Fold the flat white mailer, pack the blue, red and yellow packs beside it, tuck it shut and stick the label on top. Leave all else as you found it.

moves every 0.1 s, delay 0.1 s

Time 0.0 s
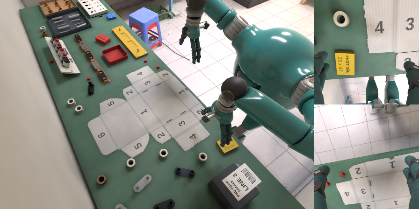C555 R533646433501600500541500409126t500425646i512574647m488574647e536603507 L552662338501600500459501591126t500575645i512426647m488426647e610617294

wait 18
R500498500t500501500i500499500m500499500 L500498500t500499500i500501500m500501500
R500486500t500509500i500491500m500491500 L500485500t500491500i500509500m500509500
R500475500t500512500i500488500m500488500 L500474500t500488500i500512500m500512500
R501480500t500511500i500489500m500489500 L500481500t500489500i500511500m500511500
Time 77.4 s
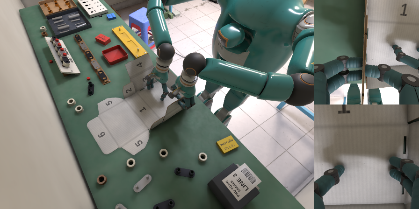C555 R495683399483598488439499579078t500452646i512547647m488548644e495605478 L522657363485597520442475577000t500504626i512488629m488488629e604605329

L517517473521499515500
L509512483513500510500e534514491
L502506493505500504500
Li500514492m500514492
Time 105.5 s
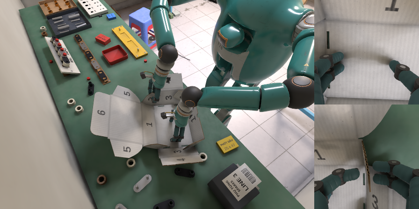C555 R490671383473595487488510599017t500481630i512516631m488516631e501598463 L513681346480598498490500599079t500549646i512453647m488452647e595603334

R498501500t500504500i500495500m500495500 L500501499
Rt500504500i500495500m500495500 L500501497500501500500
Rt500504499i500495500m500495500 L500500496m500502500
Rt500504499i500495500m500495500 L500500496
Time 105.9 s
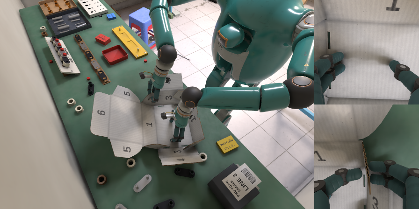C555 R489672383473595487488510599007t500486630i512510631m488510631e501598464 L513681345480598498491500600078t500549646i512453647m488455647e595603334

Rt500504500i500495500m500495500 L500500496m500499500
R500500500500499500500t500504500i500495500m500495500 L500500497m500498500
R499500501t500504500i500497500m500499500 L499500500m500497500
R497500503500498499500t500506496i500495497m500495497 L499500504500498500500
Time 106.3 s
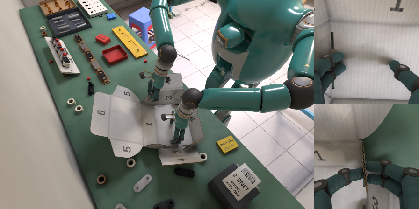C555 R489671383473595487487510599000t500489630i512506631m488506632e500598464 L513681344480598498491500600079t500549646i512453647m488454647e595603334

R494501506500496499500t500512491i500490493m500490493 L499500510500496500500
R491501508500495500500t500516486i500486489m500485489 L498500514500495500500
R489500510500494500500i500487490 L498500516500494500500e493495504
R489500511500493500500t500517488i500485491m500485491 L498500517500493500500
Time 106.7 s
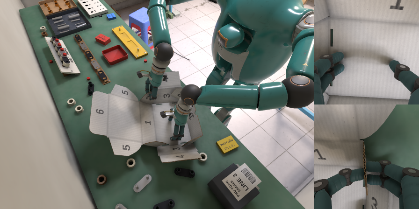C555 R486672386474595485479510597000t500490629i512505630m488505630e498598468 L512681349480598496483500599079t500549646i512453647m488452647e593602335

R489500511500493500500 L497500518501493500500
R489500510500493500500 L497499518501493500500
R489500510500493500500i500485490m500485490 L498500518500494500500
R489500511500493500500 L498500517500494500500
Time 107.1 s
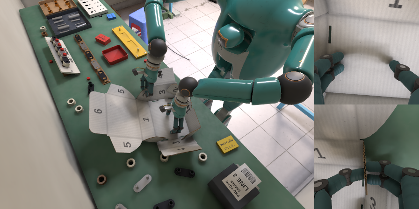C555 R481672390476595482469510595000t500490629i512505631m488505631e496598475 L511681357481598495473500596079t500549646i512453647m488452647e590601337

R490501511500493500500 L497500518500493500500
R490501510500493500500 L497500518500493500500
R490500509500493500500 L498500518500493500500
R490500510500493500500 L498500518500493500500
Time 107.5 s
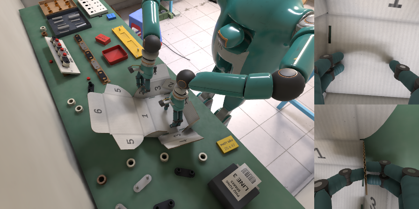C555 R476672395478595479459511591000t500490629i512505631m488505631e494599480 L510681364481598493463500593079t500549646i512453647m488452647e586601340

R490500510500493500500 L497500518500493500500
R490501510500493500500 L497501519500493500500
R491501509500493501500 L498500518500493500500
R491500509500494501500 L498500518500494500500
